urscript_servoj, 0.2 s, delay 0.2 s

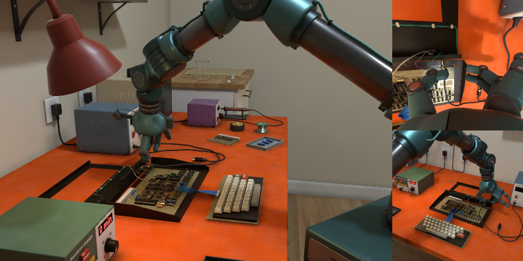R joints -27 51 78 12 41 60, 686 277 47, 22 -7 -97, 72 -66 21, 32, tips 0 -27 129, 35 103 129, 12 24 131, -12 24 131, -35 103 129. Camera -307 740 429, 81 -51 -27, -53 -85 0
servoj([-0.4736, 0.8894, 1.3639, 0.2138, 0.7136, 1.0484])
rq_move(189)
set_thumb([0.000, -0.027, 0.129])
set_index([0.035, 0.103, 0.129])
set_middle([0.012, 0.024, 0.131])
set_ring([-0.012, 0.024, 0.131])
set_little([-0.035, 0.103, 0.129])

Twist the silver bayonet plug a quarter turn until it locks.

servoj([-0.5669, 0.8837, 1.4664, 0.3555, 0.5819, 1.0223])
rq_move(199)
set_thumb([0.000, -0.027, 0.128])
set_index([0.035, 0.103, 0.128])
set_middle([0.012, 0.020, 0.131])
set_ring([-0.012, 0.020, 0.131])
